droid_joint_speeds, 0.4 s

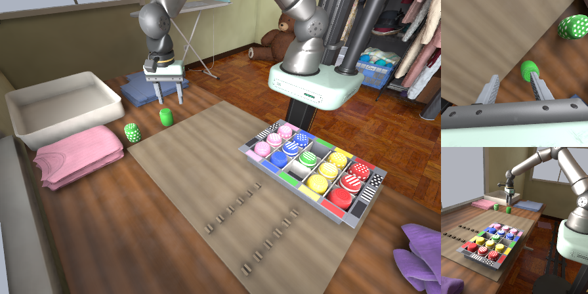R joints 44 46 41 92 -34 55 -36, 582 -156 116, 0 0 -100, 71 -70 0, 55. Torso joints 503. Camera 862 387 450, -49 -53 -69, -73 69 -1

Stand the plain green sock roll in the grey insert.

[0.04, 0.18, -0.09, -0.20, -0.04, 0.00, -0.16, 0.50, 0.000]
